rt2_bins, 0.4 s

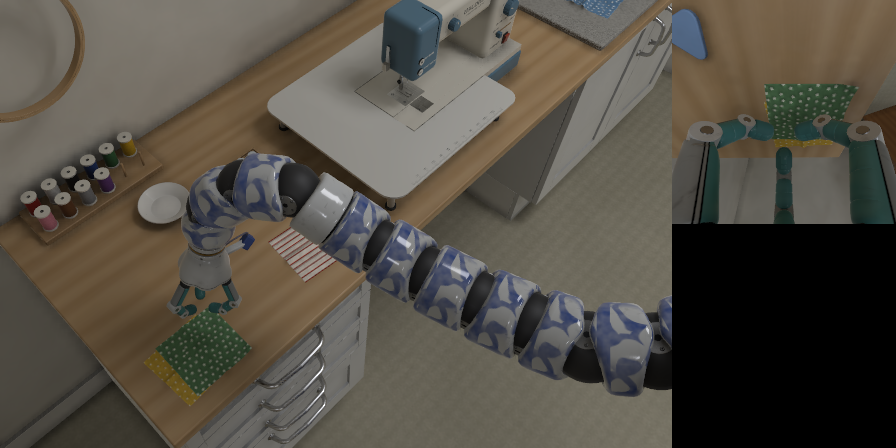R 816 238 66, 1 27 -96, -86 50 13, 25, tips 0 -20 133, 18 10 132, -18 10 132. Camera 260 459 1076, 41 -42 -81, -71 -70 0

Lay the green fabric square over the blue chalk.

0 127 128 114 128 128 128 210 128 128 128 128 128 128 128 128 128
